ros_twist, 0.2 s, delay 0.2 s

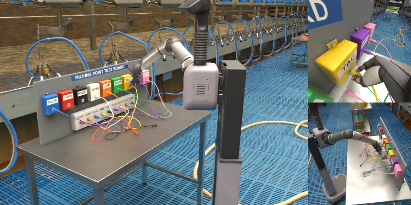R 492 -579 1005, 60 -14 -78, -46 -87 -20, 1, tips 13 30 104, 13 51 105, 6 38 52, -8 36 47. Base. Camera 120 1473 1530, 10 -95 -30, -99 -10 0

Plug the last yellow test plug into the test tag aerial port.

twist: {linear: {x: 0.003, y: -0.002, z: 0.001}, angular: {x: 0.00, y: 0.00, z: 0.00}}
gripper: {position: 0.000}
thumb: {thumb_x: 0.000, thumb_y: 0.000, thumb_z: 0.000}
index: {index_x: 0.000, index_y: 0.000, index_z: 0.000}
middle: {middle_x: 0.000, middle_y: 0.000, middle_z: 0.000}
ring: {ring_x: 0.000, ring_y: 0.000, ring_z: 0.000}
cmd_vel: {linear: {x: -0.001, y: 0.000}, angular: {z: 0.00}}
